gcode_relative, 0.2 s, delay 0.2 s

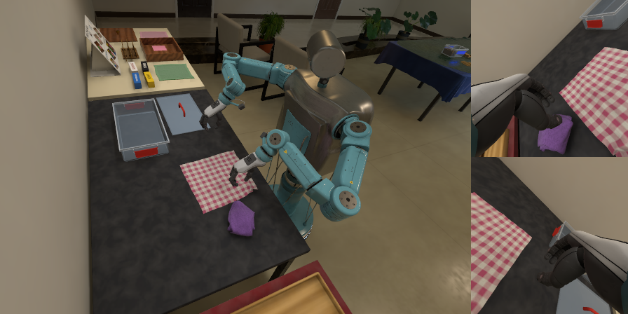R 505 -170 153, 0 0 -100, 100 -1 0, 30, tips 15 24 124, 21 69 125, 4 70 126. L 505 171 153, 0 -1 -100, -100 0 0, 30, tips 15 -24 125, 21 -69 125, 4 -69 125. Base. Camera 837 677 850, -36 -62 -69, -91 39 12

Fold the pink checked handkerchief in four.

T1 G91 G1 X2.9 Y6.5 Z-11.0 A0.0 B0.0 C1.0 S28.5
T1 M100 (thumb) 0.1 1.9 0.0
T1 M100 (index) 0.0 -1.0 0.0
T1 M100 (middle) -0.1 -1.0 0.3
T2 G91 G1 X1.5 Y-2.4 Z-10.0 A0.0 B0.0 C0.5 S30.1
